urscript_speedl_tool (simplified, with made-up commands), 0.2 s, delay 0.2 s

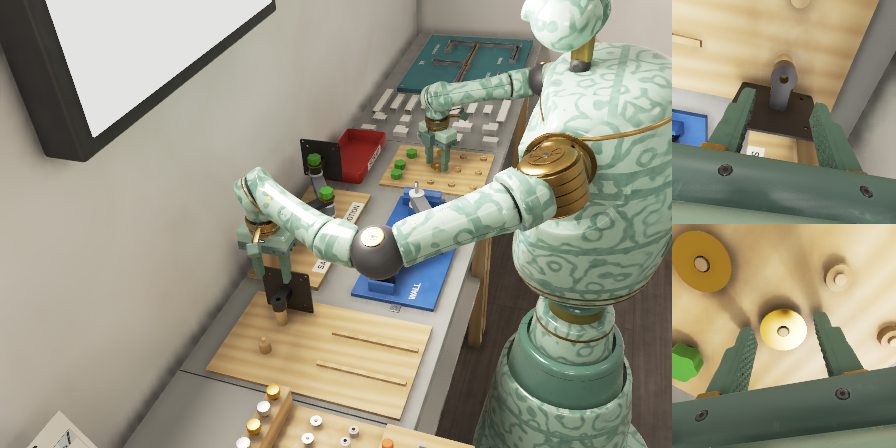R 211 1000 1627, 0 100 0, 59 0 -81, 52. L -205 877 1035, 0 100 0, -93 0 36, 50. Base. Camera 1018, -5 59 81, 100 8 0

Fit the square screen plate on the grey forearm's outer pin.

right: speedl(in_tool([-0.003, 0.000, 0.001, 0.00, 0.00, 0.00]), a=5)
right: rq_move(254)
left: speedl(in_tool([0.000, 0.000, 0.000, 0.00, 0.00, 0.00]), a=5)
left: rq_move(138)
set_base([0.000, 0.000, 0.00])
